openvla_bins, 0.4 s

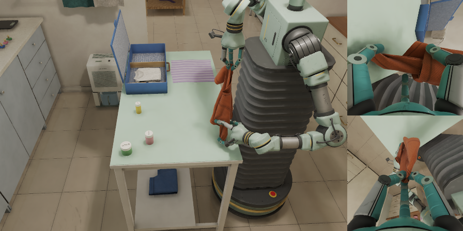R 231 -204 1138, 3 78 63, 88 -32 35, 0, tips 0 -4 147, 3 9 147, -10 4 149. L 239 61 1347, -57 -24 79, -58 -56 -59, 99, tips 0 58 147, 50 -29 147, -50 -29 147. Base. Camera 1855, -1 -75 -66

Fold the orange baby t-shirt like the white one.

128 128 128 128 128 128 89 128 128 128 128 128 128 128 128 128 115 118 142 128 128 128 179 128 128 128 128 128 128 128 128 128 128 128 128
